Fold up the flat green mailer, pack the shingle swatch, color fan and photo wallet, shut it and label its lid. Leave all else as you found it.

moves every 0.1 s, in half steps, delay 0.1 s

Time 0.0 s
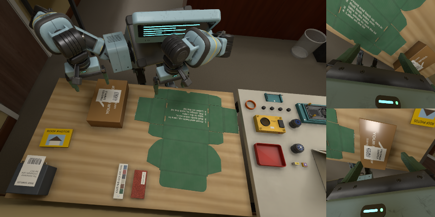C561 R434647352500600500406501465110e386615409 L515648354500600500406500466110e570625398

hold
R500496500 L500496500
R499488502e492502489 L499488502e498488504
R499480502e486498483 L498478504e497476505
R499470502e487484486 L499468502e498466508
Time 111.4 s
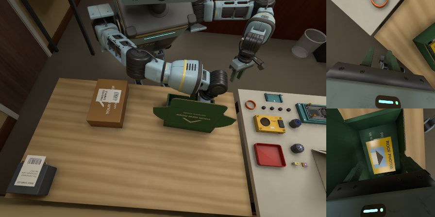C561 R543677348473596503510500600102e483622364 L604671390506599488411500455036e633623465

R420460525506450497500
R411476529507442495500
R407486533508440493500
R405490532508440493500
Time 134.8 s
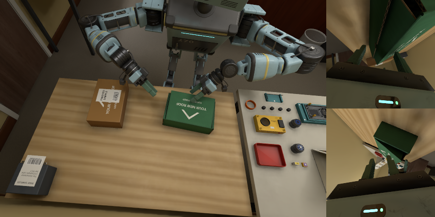C561 R499664356571551451511561579034e414645445 L545678364435571473486454412080e656622380

R500498500502500501500 L501526503
L501524503
L499520502
L500518500
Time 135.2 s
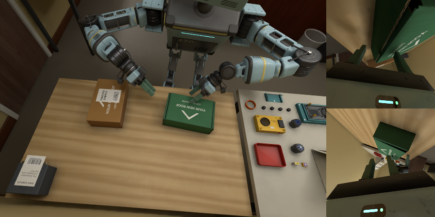C561 R498662356571553453510558581034e414645444 L545683365435571474486455412079e656627379

L500514500
L500514500
L500514500
hold
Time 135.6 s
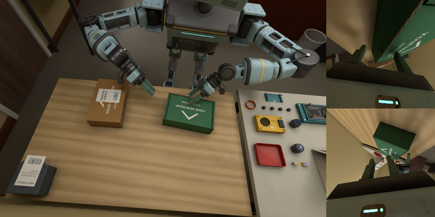C561 R498662357571553453510558581034e414645444 L545685365434570473486453413080e656629379

hold
L500498500
Re500498500 L500482500e496472503
L500456500e501456507
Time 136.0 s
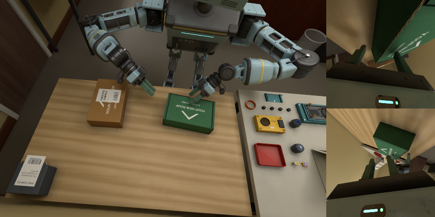C561 R498663357571553453511558581034e414645445 L545686365434570472486453413080e656629379

L500440500e503452511
L500444500
L500460500
L500478500
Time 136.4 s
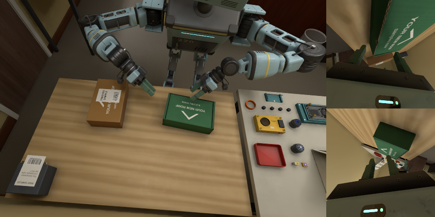C561 R498662356571553453511558581034e414645445 L545676365435571474486455412079e656620381

hold
hold
hold
B500499501
B500495504
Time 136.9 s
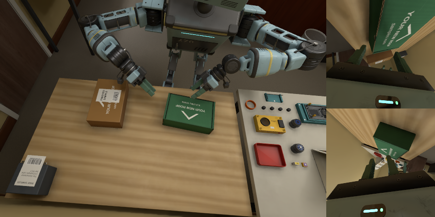C561 R498663356571553453511558581034e414645445 L545672365435571474486455412079e656618381

B500488509
B500481514
L496500500 B500476519
B500472522
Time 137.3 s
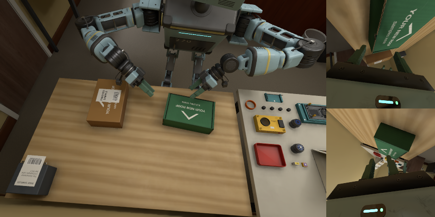C561 R496663355572553456508558581034e411645442 L543672366436571472489455411079e654618384

B500469525
B500466526
B500465527
B501466527
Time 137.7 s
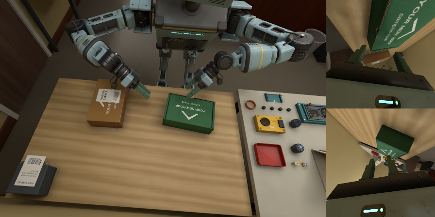C561 R493663353575553461502558582034e401645433 L539672367438571468495455411079e648618393

B501467526
B500470523
B500474520
B500479517
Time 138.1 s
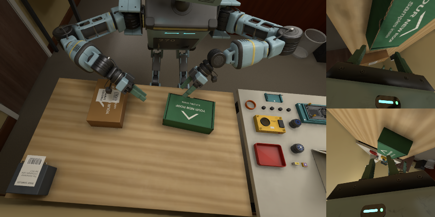C561 R488663350578553467496558582034e391645422 L533672367441571462502455411079e640618402

B500485513
B500491508
hold
hold
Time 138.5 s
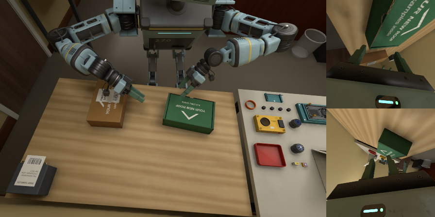C561 R487663348580553470493558581034e386645416 L531672367442571460505455411079e636618407

R498500499 L503500499500502500460
R477502488498504504500 L509498491497510496460
R450504475497510510500 L518496485493520492460
R430506466495514513500 L526496478490532490460
